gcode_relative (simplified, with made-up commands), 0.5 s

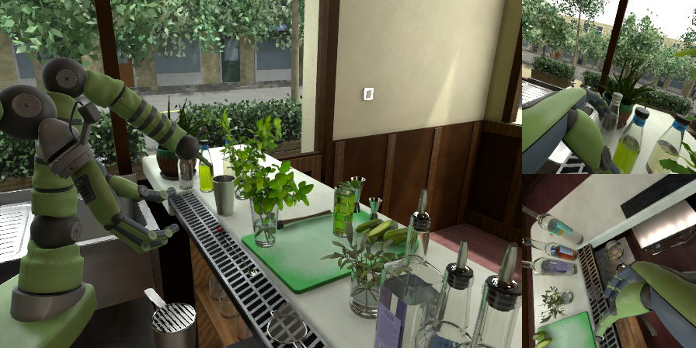R 539 51 293, 44 77 -47, 32 -62 -72, 52, tips 15 8 146, 23 75 144, 6 75 143. L 218 746 167, 3 79 -61, 93 -24 -27, 108, tips 15 21 143, 23 -102 144, 6 -102 144. Camera 870 -441 548, -30 90 -32, 95 31 -1

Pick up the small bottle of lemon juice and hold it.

T1 G91 G1 X0.4 Y2.9 Z-0.9 A-0.3 B0.9 C-0.1 S51.7
T2 G91 G1 X0.0 Y0.0 Z0.0 A0.0 B0.0 C0.0 S108.3
